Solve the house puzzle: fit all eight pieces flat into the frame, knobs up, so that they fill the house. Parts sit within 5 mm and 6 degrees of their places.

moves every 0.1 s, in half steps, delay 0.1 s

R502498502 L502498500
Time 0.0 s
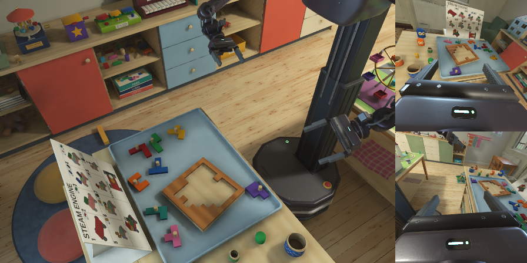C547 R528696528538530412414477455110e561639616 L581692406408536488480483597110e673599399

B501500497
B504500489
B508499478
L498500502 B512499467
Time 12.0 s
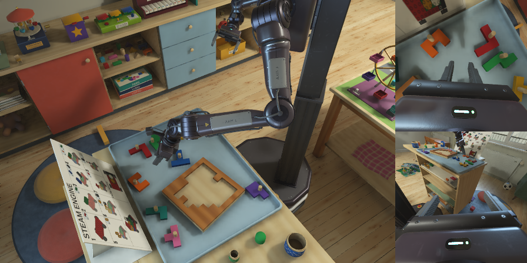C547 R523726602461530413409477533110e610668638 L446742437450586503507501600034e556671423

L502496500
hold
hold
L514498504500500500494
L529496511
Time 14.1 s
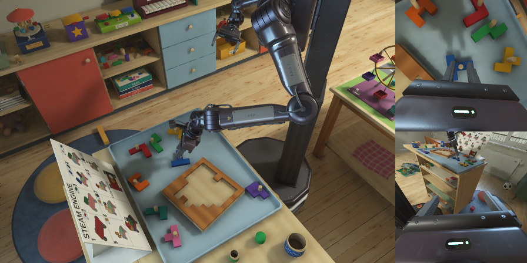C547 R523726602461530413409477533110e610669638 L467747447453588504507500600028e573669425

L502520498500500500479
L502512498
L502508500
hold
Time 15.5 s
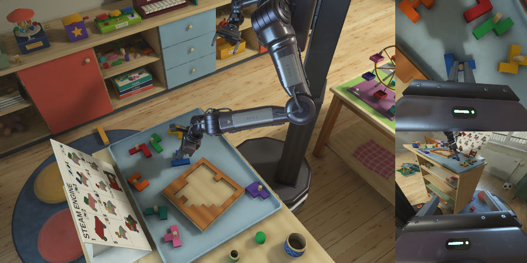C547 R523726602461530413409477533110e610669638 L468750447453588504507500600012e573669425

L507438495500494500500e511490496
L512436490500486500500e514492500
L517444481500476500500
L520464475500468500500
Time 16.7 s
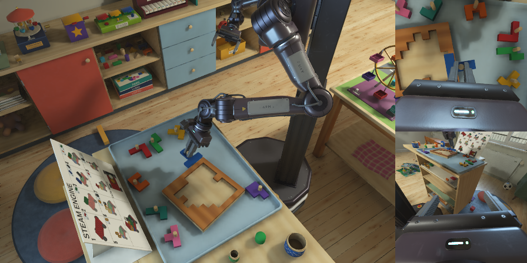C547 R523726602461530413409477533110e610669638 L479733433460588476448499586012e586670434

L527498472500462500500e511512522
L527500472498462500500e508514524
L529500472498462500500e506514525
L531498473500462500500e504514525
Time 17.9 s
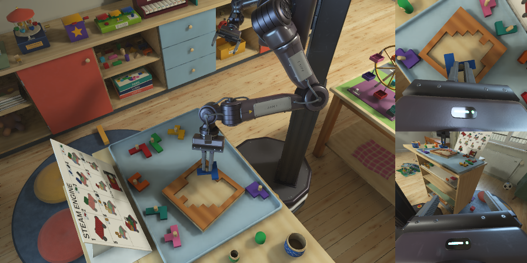C547 R523726602461530413409477533110e610669638 L498733414493588453401500513012e589679451

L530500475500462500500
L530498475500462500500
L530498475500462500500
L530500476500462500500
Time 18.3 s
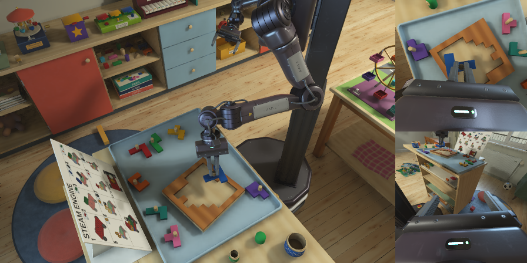C547 R523726602461530413409477533110e610669638 L504733409507588454401499484012e587683455

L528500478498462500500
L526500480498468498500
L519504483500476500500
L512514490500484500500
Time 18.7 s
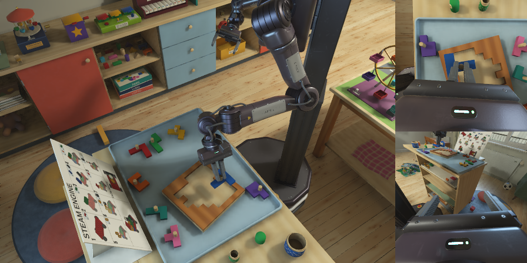C547 R523726602461530413409477533110e610669638 L510733404520588457410500457012e583685457

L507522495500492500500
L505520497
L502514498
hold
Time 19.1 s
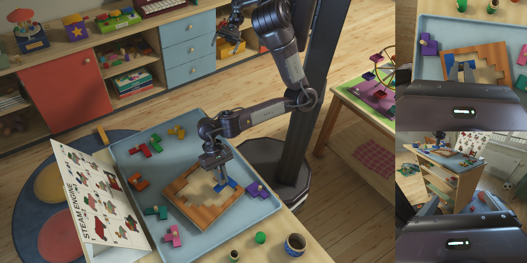C547 R523726602461530413409477533110e610669638 L511737403523588459413500450012e583685456

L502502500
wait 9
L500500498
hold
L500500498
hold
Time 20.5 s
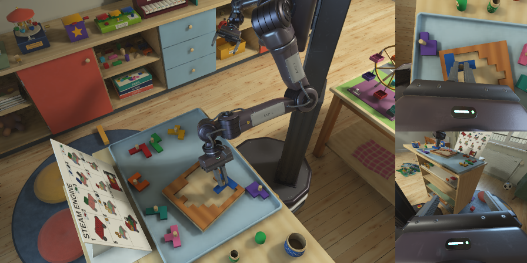C547 R523726602461530413409477533110e610669638 L511738402523588459413500450012e583685456

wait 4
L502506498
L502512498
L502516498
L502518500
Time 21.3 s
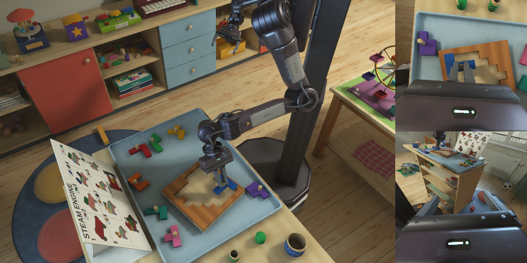C547 R523726602461530413409477533110e610669638 L511740402523588459413500450012e583685455

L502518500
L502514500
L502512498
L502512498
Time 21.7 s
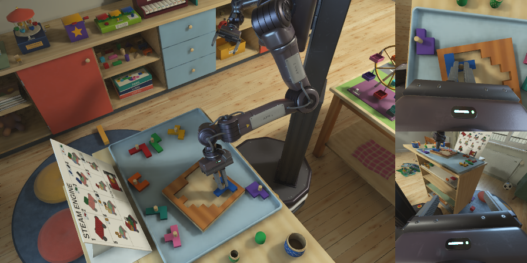C547 R523726602461530413409477533110e610669638 L511743403523588459413500450012e583684454

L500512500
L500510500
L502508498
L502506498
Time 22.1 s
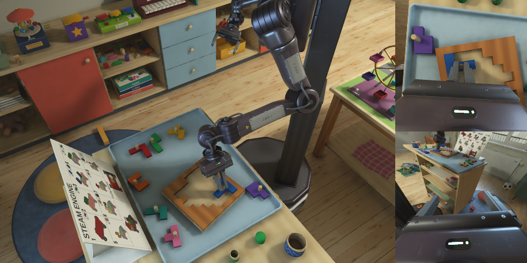C547 R523726602461530413409477533110e610669638 L511746402523588459413500451012e583684453

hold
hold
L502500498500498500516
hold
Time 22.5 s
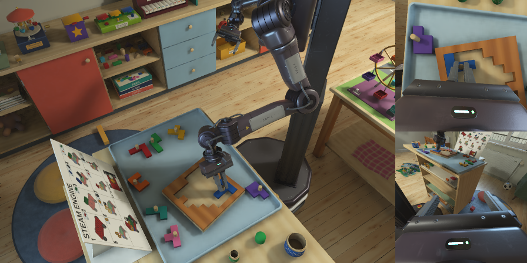C547 R523726602461530413409477533110e610669638 L511747402523588459413500450012e583684453

hold
L500500500
hold
hold
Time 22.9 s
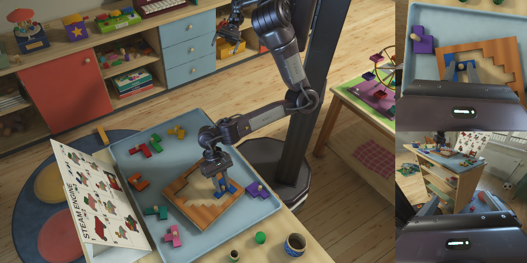C547 R523726602461530413409477533110e610669638 L511747403524588459414500450028e583684453

hold
Le489506502
hold
Le486506502
Le482508499
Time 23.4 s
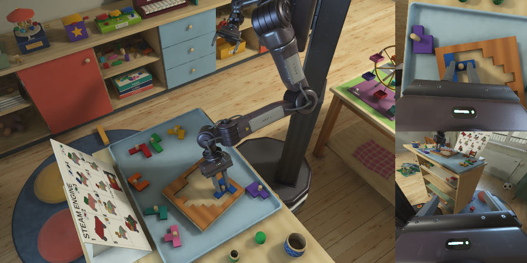C547 R523726602461530413409477533110e610669638 L511747403524588459414500450028e581685453

L502498498
L502488498e488510510
L502474500
L506462501
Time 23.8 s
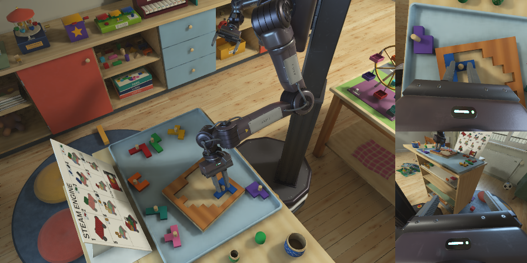C547 R523726602461530413409477533110e610669638 L511745402524588459414500450028e578687455

L516456501
L534470501
L553486500500498500500
L571496501502496500500
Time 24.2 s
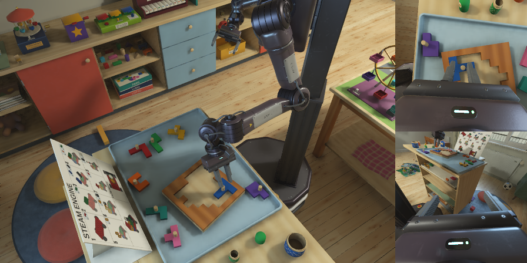C547 R523726602461530413409477533110e610669638 L516737403524588459414500450028e581688463

L581500503502494500500
L585500501
L583502501500496500500
L575510502502496500500e542474517
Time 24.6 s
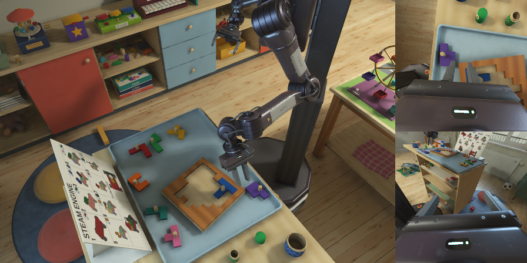C547 R523726602461530413409477533110e610669638 L532737403525589461415500447028e590684469

L562516502502496500500e539472498
L544516501e534472487
L524512500
L511506498
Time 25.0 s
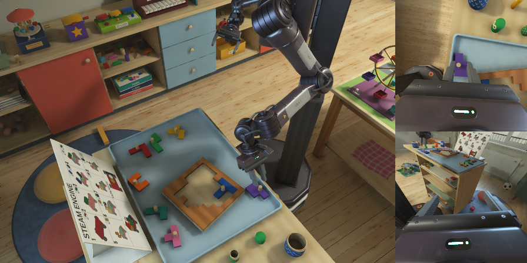C547 R523726602461530413409477533110e610669638 L546740404525589462417500445028e601677469

L502502498
hold
hold
L500512498
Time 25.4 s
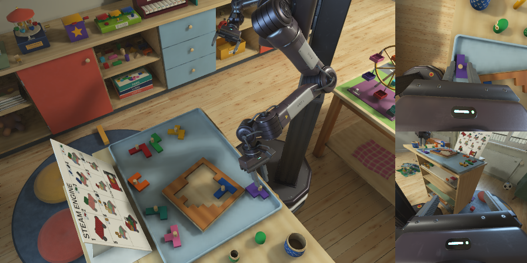C547 R523726602461530413409477533110e610669638 L546740404525589462417500445028e601676469

L502524498
L502532498
L502536500
L502530500
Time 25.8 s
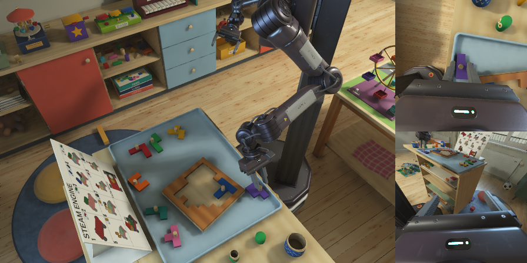C547 R523726602461530413409477533110e610669638 L546746404526589462417500445028e604671459

L500522498500500502479
L500514498
L502508498
hold
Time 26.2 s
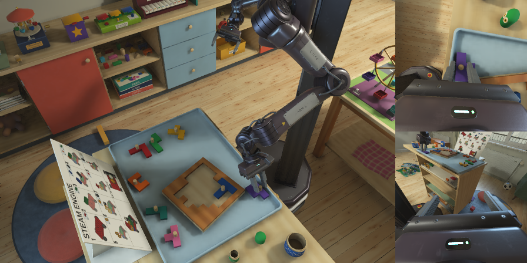C547 R523726602461530413409477533110e610669638 L547750404525589462417500445028e605668455

hold
L500500500
L500500500500500500494
L500500500500500500494
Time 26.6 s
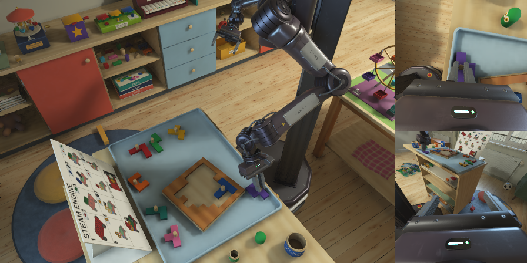C547 R523726602461530413409477533110e610669638 L547751404525589462417500445012e605668455

L500500498500500500494
hold
L502500498
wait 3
Le497498493
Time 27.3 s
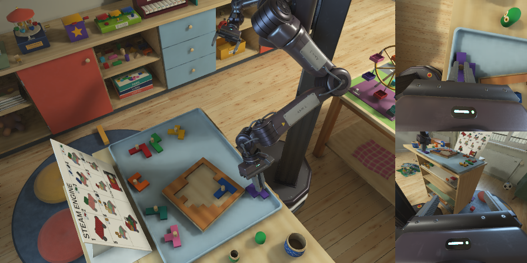C547 R523726602461530413409477533110e610669638 L547751404525589462417500445012e605668455

Le495494481
L500494498e496498487
L500484498e495510515
L498468500502500500500e493528543
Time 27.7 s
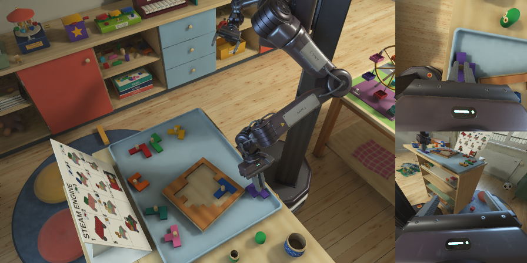C547 R523726602461530413409477533110e610669638 L546750403525589461417500445012e605667452

L496448501502502500500e479548568
L490436498500510500500e463558577
L482438497498518500500e453556563
L472452496498526498500e467534531
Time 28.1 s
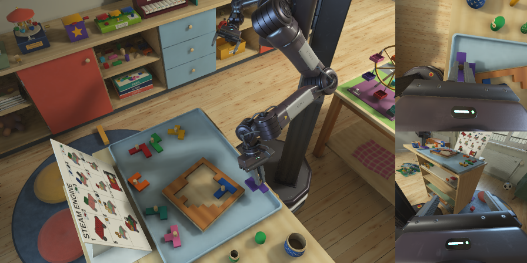C547 R523726602461530413409477533110e610669638 L544736404521589460413499451012e598679469

L465474492500534498500e504494488
L459490493500538500500e535462449
L459496493500538502500e545442422
L458500495502538502500e538434415
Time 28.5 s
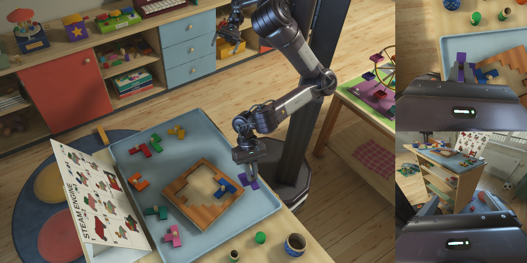C547 R523726602461530413409477533110e610669638 L535733403511589455403500477012e602673460

L458502497502538500500
L458502499500538500500e516442438
L458500499500538500500e510460461
L458498497502538502500e505480483
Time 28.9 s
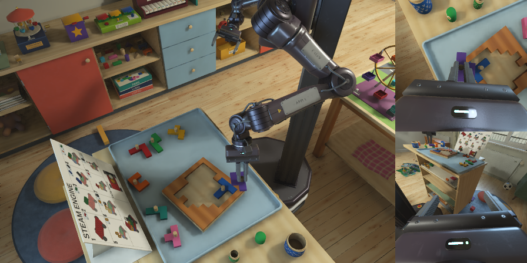C547 R523726602461530413409477533110e610669638 L527733403500589454400501502012e606663448

L458498497502538502500e503494494
L458498497500538500500e500506502
L458498497500538500500e495514507
L460500498500538500500e492518511
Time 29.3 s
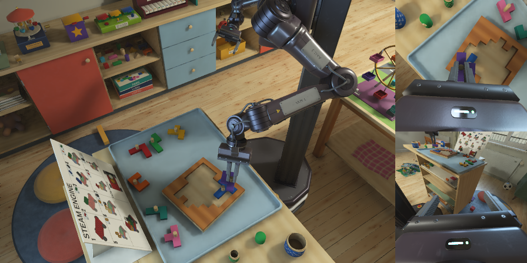C547 R523726602461530413409477533110e610669638 L517733402486589457405500531012e605662445

L460500500500538502500e490522513
L460500500500538502500e486526514
L460498500500538500500e480530511
L462500500500536500500e481516495
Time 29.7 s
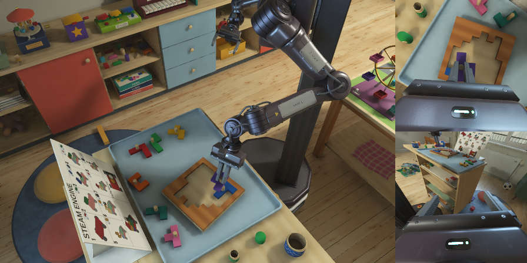C547 R523726602461530413409477533110e610669638 L506733403472589464420500561012e602668449

L468502499500530500500e485502481
L478508498500522500500e491498480
L490518500500512500500
L496520499
